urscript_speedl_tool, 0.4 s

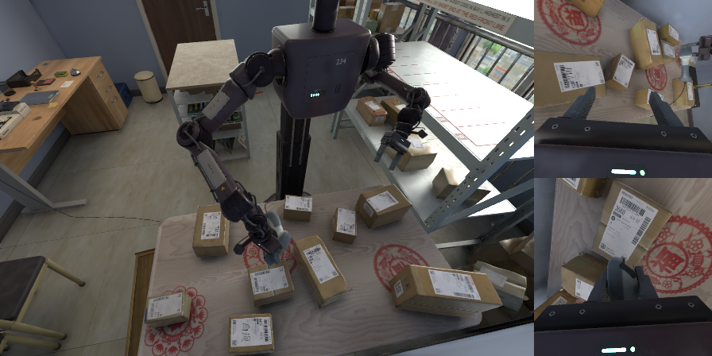R 1 786 324, 27 95 -19, -66 32 68, 37. L 472 672 667, -43 67 -60, -84 -55 -1, 84. Base. Camera 1681, -2 75 66, 100 2 0

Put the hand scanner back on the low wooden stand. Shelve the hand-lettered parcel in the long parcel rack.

speedl(in_tool([0.001, 0.001, 0.000, 0.00, 0.00, 0.00]), a=5) # right
rq_move(254) # right
speedl(in_tool([-0.001, 0.001, 0.000, 0.00, 0.00, 0.00]), a=5) # left
rq_move(59) # left
set_base([-0.075, -0.166, -0.013])
